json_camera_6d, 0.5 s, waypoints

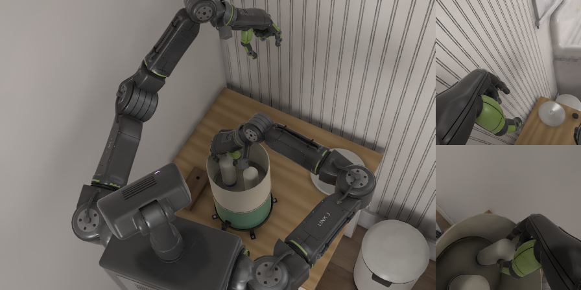R 25 48 1668, 11 50 86, -96 -17 23, 23, tips 15 21 124, 15 73 125, 6 44 71, -10 40 63, -21 39 57. L 121 -246 1435, 33 59 74, -89 46 3, 33, tips 15 -14 124, 15 -80 126, 6 -43 74, -10 -40 66, -21 -39 60. Base. Camera 1771, -10 -50 -86
{"right": {"position": [0.025, 0.048, 1.668], "rotation": [-0.263, 0.846, -0.464, -0.958, -0.174, 0.227], "gripper": 0.023, "thumb": [0.015, 0.021, 0.124], "index": [0.015, 0.073, 0.125], "middle": [0.006, 0.044, 0.071], "ring": [-0.010, 0.040, 0.063], "little": [-0.021, 0.039, 0.057]}, "left": {"position": [0.121, -0.246, 1.435], "rotation": [0.320, 0.663, -0.677, -0.887, 0.460, 0.031], "gripper": 0.033, "thumb": [0.015, -0.014, 0.124], "index": [0.015, -0.080, 0.126], "middle": [0.006, -0.043, 0.074], "ring": [-0.010, -0.040, 0.066], "little": [-0.021, -0.039, 0.060]}, "base": [0.000, 0.000, 0.000]}

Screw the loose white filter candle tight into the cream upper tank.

{"right": {"position": [0.025, 0.047, 1.669], "rotation": [-0.871, 0.462, -0.166, -0.480, -0.731, 0.485], "gripper": 0.008, "thumb": [0.018, 0.044, 0.118], "index": [0.018, 0.049, 0.118], "middle": [0.006, 0.044, 0.066], "ring": [-0.010, 0.040, 0.058], "little": [-0.021, 0.039, 0.053]}, "left": {"position": [0.122, -0.247, 1.434], "rotation": [0.320, 0.664, -0.676, -0.887, 0.460, 0.032], "gripper": 0.033, "thumb": [0.015, -0.014, 0.124], "index": [0.015, -0.080, 0.126], "middle": [0.006, -0.044, 0.073], "ring": [-0.010, -0.040, 0.066], "little": [-0.021, -0.039, 0.060]}, "base": [0.000, 0.000, 0.000]}
